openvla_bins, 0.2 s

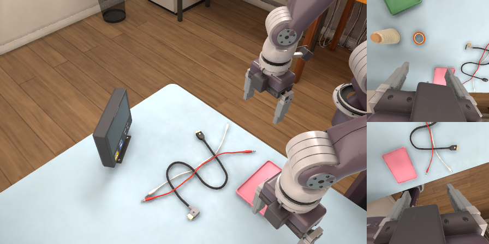R 203 -42 804, 1 67 75, -58 -60 54, 94. L 181 201 604, 1 67 75, -58 -60 54, 94. Base. Camera 762, -1 -67 -74

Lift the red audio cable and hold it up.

127 127 129 128 128 128 255 127 127 129 128 128 128 255 128 91 128
